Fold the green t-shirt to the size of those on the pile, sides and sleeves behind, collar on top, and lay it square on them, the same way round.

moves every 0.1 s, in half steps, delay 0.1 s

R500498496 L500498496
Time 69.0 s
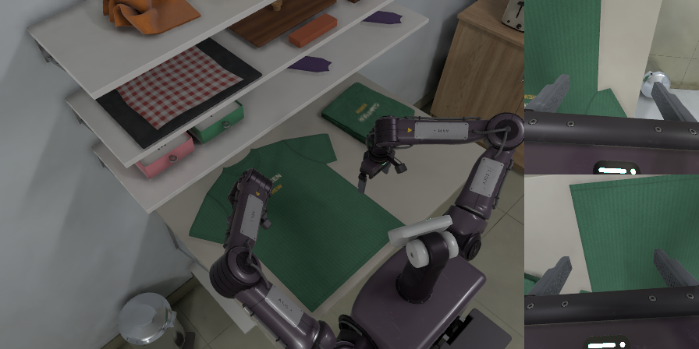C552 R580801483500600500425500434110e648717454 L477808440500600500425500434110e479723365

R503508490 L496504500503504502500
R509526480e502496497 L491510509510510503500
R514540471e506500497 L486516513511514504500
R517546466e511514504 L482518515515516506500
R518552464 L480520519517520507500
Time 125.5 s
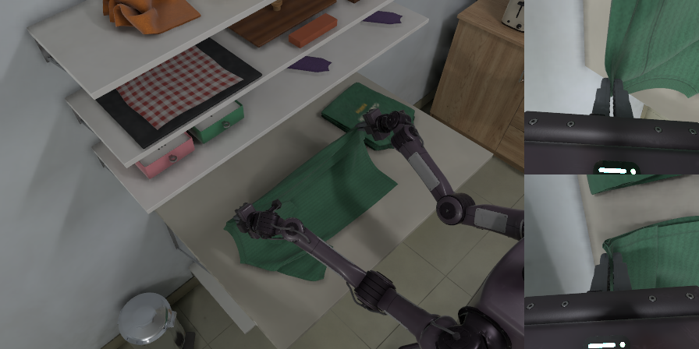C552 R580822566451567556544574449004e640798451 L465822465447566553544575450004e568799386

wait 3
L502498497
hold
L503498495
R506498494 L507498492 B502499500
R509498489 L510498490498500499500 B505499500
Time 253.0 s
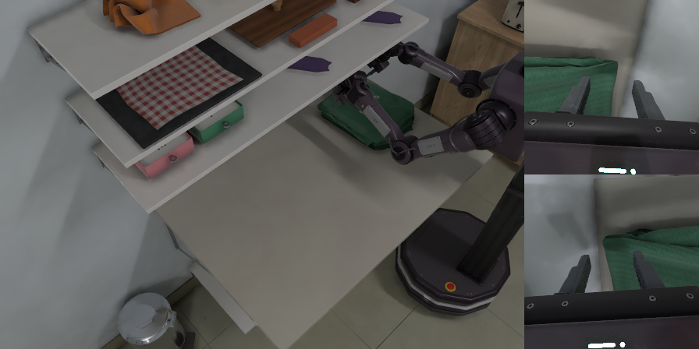C552 R605839670460584537561555443063e707821612 L559839621459583537439445557063e623819525

R566496475498502499508 L530498437498500499508
R560498478 L527500444497500498500
R555500480497500496509 L524500449497500496509
R554502482 L523500451497500496500
R547500485497500496500 L521500454497500498500
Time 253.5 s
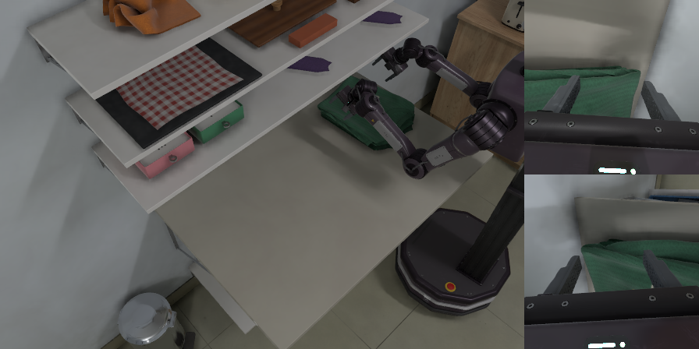C552 R622838664461585536562553442084e717829605 L567839605461585536438447557084e634828519

R528500490 L514500471497500498500e525512496
R509500496 Le514506496
hold
Le501502494
hold
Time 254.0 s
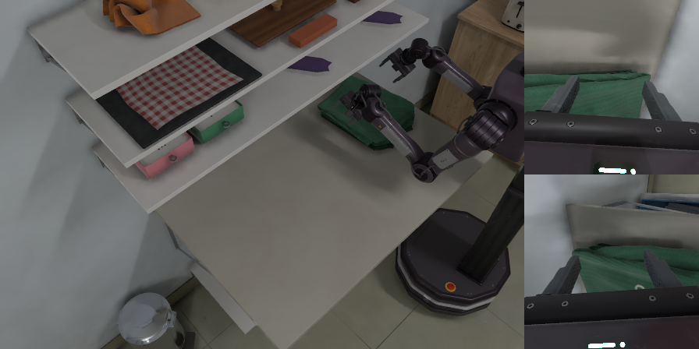C552 R627839663462586535562552442084e719830603 L569839600462586534437449558084e639830518

R510498494500500500506 L506498490500500500507
R529498489497500498500 L513498473498500499500
R543500485496500495500 L519500458497500496500
R546500482496500495500 L520500452496500495500e531510490
R547502485496500495500 L518502455496500495500
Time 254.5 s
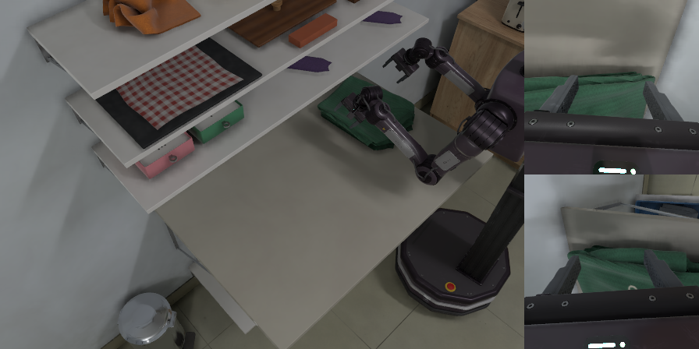C552 R632839661464587534563550441087e720831600 L571839595463587533436450559091e644831516

R544504486496500495500e513508480 L517504457494500494500
R542506487494500494500e511508483 L516504459494500494500
R539506487495500493500e507504483 L514504462494500494500
R534504489497500494500e502502488 L513504468494500494500
R519502495497500496500e500502496 L508502482
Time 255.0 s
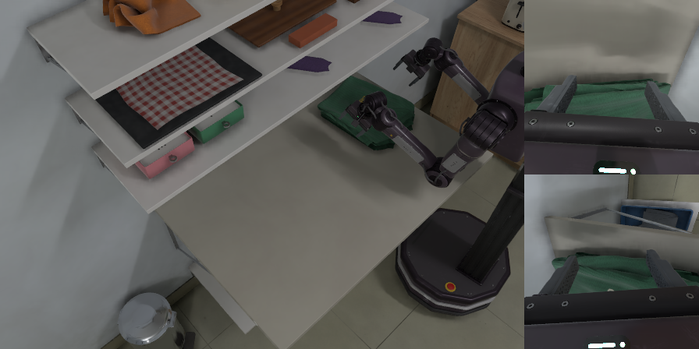C552 R645840657469590529566543438090e724834592 L576840582469591529434458562091e653834515

Re496500503
R500498500
hold
hold
hold
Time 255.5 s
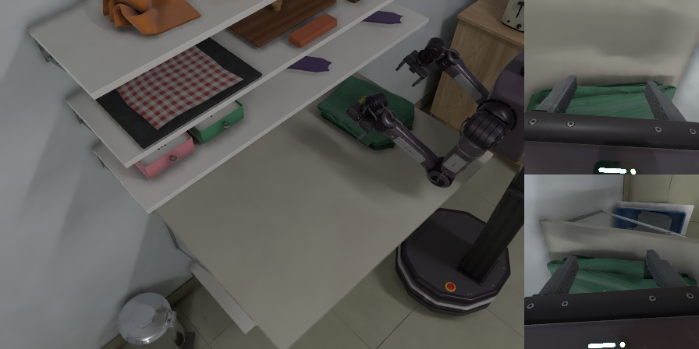C552 R646840657470591528567542438090e724834592 L576841581469591528433459562091e653834515

B493500500
B479500500
B464500500
B455500500
B454500500
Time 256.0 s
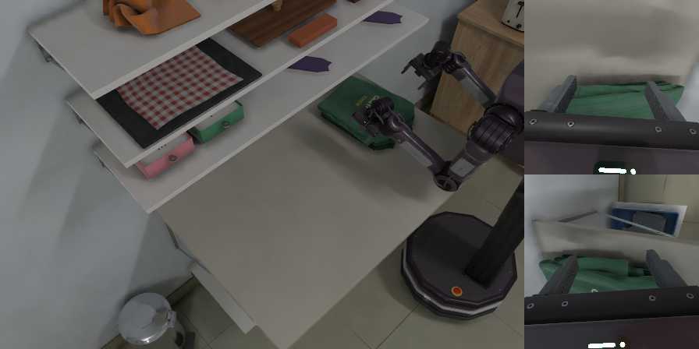C552 R656840647470591528567542438090e735834582 L586840571469591528433459562091e664834506

B462500500
B477500501
hold
L492506507
hold
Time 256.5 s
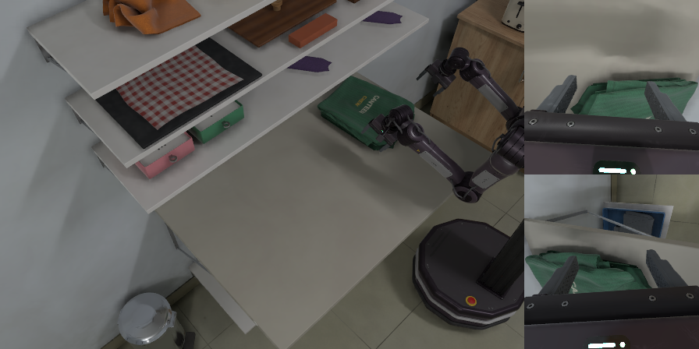C552 R664840639469591529567542438090e742834575 L595840563469591528433458562091e671834498

hold
hold
hold
hold
hold
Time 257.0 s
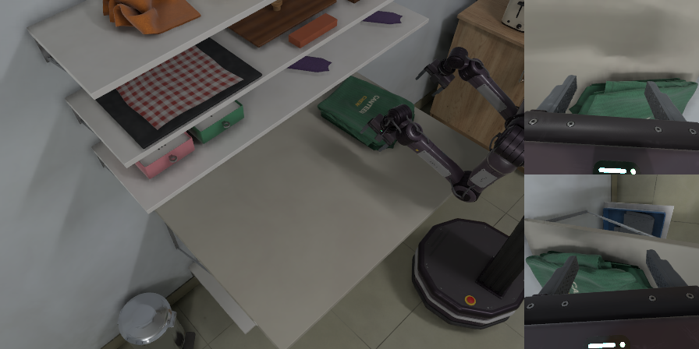C552 R664840639469591529567542438090e742834575 L595840563469591528433459562091e671834498

hold
hold
R497498505495500502500 L497498496500500496497
R490500510490498501500 L492500498503502490500
R489500508
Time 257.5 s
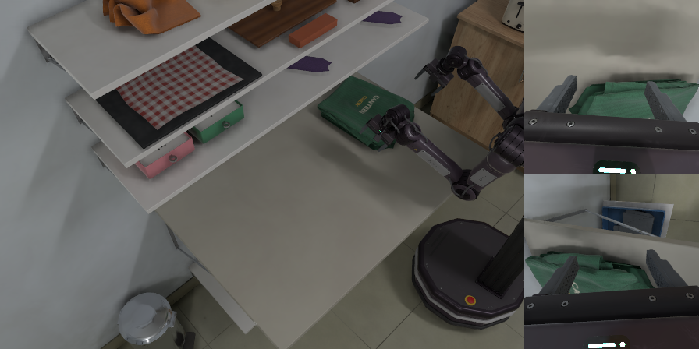C552 R663840641469592525567540437090e738833574 L593841564473592529432461562091e672833502

Le493500496
R503498499500500500497
R498498503496500503500 L497498496500500496500e490498501
R489500512489498503500 L491500500501502489500e490492522
R486502513490498501500 L492502502503502490500e493492521
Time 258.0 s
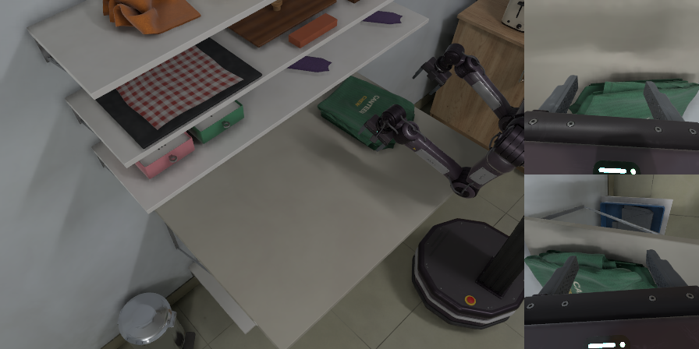C552 R661841643467592520567537436090e733832574 L592841564478593530431463562088e671832504

hold
Le490502492
hold
hold
R501500498e508500511
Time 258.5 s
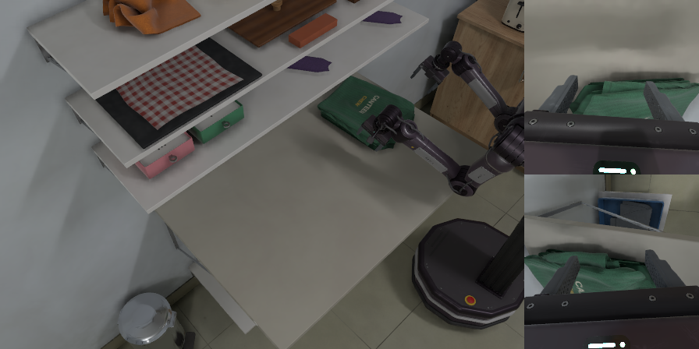C552 R660841644467593518567536435087e732831574 L591841564479593531430464562088e670832503

R497502501498500499500e504500514 L498500499500500500497
R491502509492498502500e482490513 L493502501502502492500
R485502515487498502500e464484512 L491504504502502488500e486488529
R490502510492498502500e473488508 L495504504500502491500e484492512
R496500503e491496504
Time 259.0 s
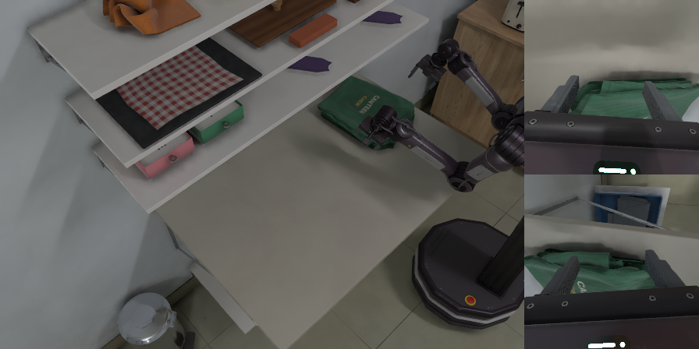C552 R657842646467594512568532434087e729830576 L590842565485594532429468562085e669831507

R501498498500500500497e495498504 L502496497e490500494
R495502504493500501500e481490510 L498500499503500495500e484494505
R484508516486498501500e465478517 L490508506503502486500e481486526
R476512523483496502500e456472521 L486514513503504481497e480478539
R476514523482496504500e457470524 L485514515504504480500
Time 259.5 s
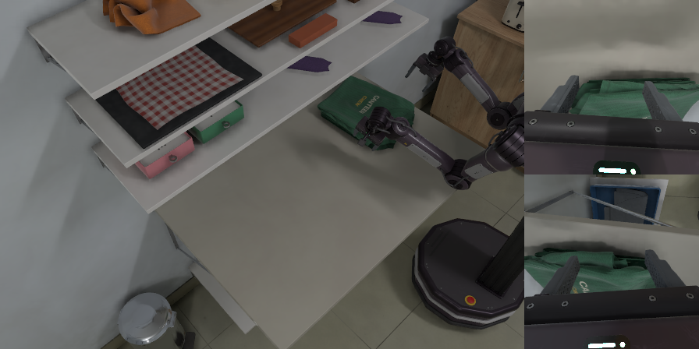C552 R654844649466594502569527432087e721825579 L587844566495594534427473563085e665828511

R480514519479496504500 L488514514504504480500
R481514517480498503500 L490514513505504482500
R480514519482498504495 L492514514505502482500
R480516519482496504500 L491516516503502481500
R481518517482496504500 L489518517503504481500
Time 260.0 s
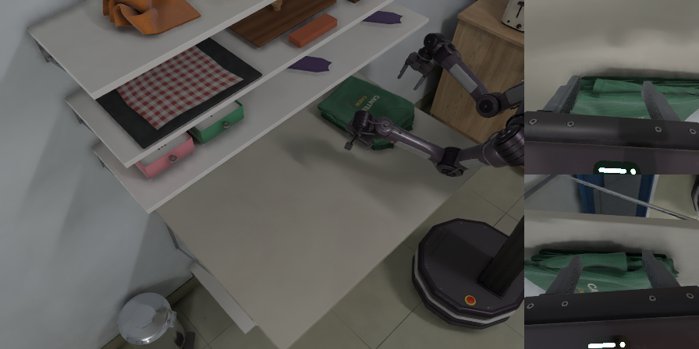C552 R647849655463591483570515431079e712816587 L584849571514591538425485565082e659822520

R482518515482496504500 L490518517505504482500
R482520513483498502500 L492520518505504482497
R479524509483498502500 L494524519504502484500
R477528504485498503500 L496528520503502486500
R478530502486498504500 L499532522503502486500
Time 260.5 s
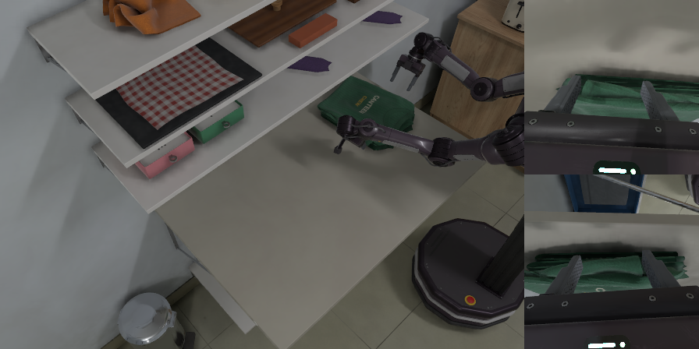C552 R641856658462586466572505431079e708806598 L581856577531586541426495567079e650814525

R480530498487498502500 L499530522503502486500
R483526497490498501500 L498526520502502488500
R490514497495498502500 L500516512
R497502496497500501500
hold
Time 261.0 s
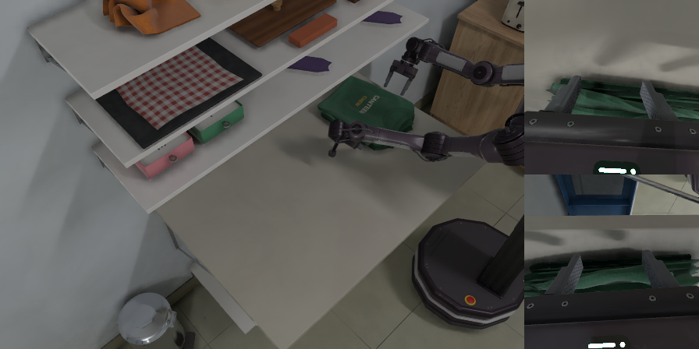C552 R636862659461582458573500432079e708798607 L580862581539582542427500568079e644810526

hold
hold
R505498496
R505498496 L501500498
R504502493503500499500 L503504499499500502500
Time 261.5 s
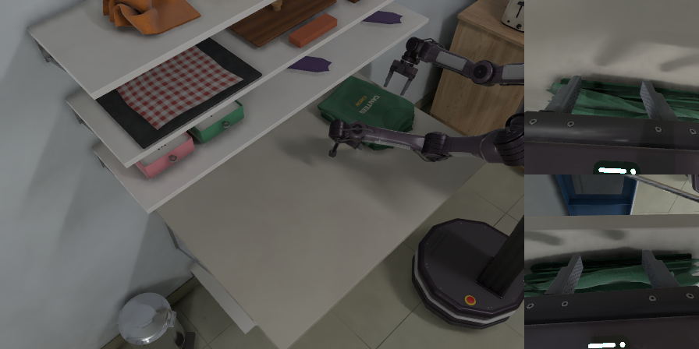C552 R637862659461582458573500432079e708798608 L581862581539582542426500568079e645810526

R503504490 L503506502
R503506490504498497500 L506508501496502503500
R501504494505498496500 L506508501495502504500
R499506493505500496500 L505508503495500504500
R499502493505502496500 L507504504495500504500
